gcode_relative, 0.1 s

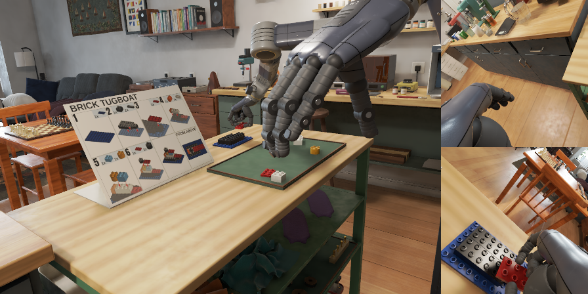R 306 -715 57, 0 1 -100, 69 -72 0, 16, tips 17 26 107, 17 68 107, 6 45 63, -10 42 56, -22 42 51. L 535 284 296, 0 0 -100, -100 0 0, 96, tips 15 12 123, 21 -106 124, 4 -106 125, -13 -107 122, -28 -104 102. Base. Camera 731 606 396, -23 -93 -29, -96 26 -6

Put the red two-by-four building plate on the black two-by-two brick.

T1 G91 G1 X1.2 Y-8.2 Z-5.2 A0.0 B0.2 C-1.1 S1.0
